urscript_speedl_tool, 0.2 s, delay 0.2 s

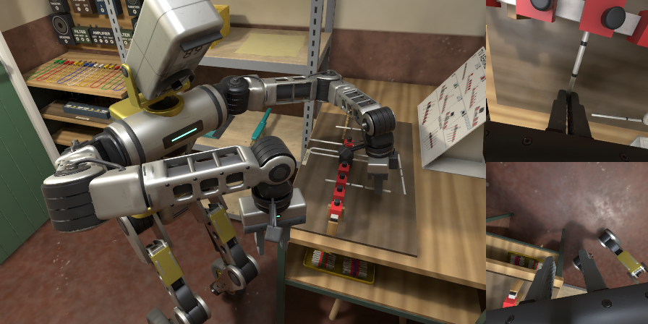R 29 536 421, 0 100 0, -98 0 -18, 35. L 336 645 688, 16 98 -6, 34 0 94, 4. Base. Camera 1547, -3 61 79, 100 5 0

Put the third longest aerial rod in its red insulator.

speedl(in_tool([0.000, 0.000, 0.000, 0.00, 0.00, 0.00]), a=5) # right
rq_move(175) # right
speedl(in_tool([0.066, 0.000, -0.009, 0.00, 0.00, 0.00]), a=5) # left
rq_move(254) # left
set_base([0.000, 0.000, 0.00])
